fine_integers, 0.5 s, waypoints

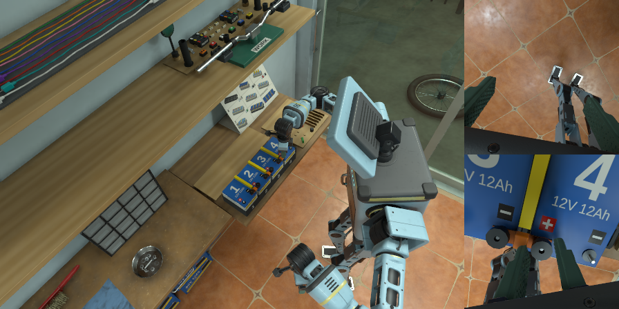R 371 -278 128, 0 1 -100, -9 -100 -1, 30. L 313 381 229, 0 0 -100, 15 -99 0, 104. Base. Camera 357 728 1474, 17 -59 -79, -98 -10 -14
37123,-27769,12847,-31252,1437,-13,2975,31260,38098,22924,31318,2426,17,10392,0,0,0

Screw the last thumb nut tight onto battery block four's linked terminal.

37119,-27771,12847,-30738,6040,59,0,31245,38083,22932,31319,2423,18,10392,9,-4,-1
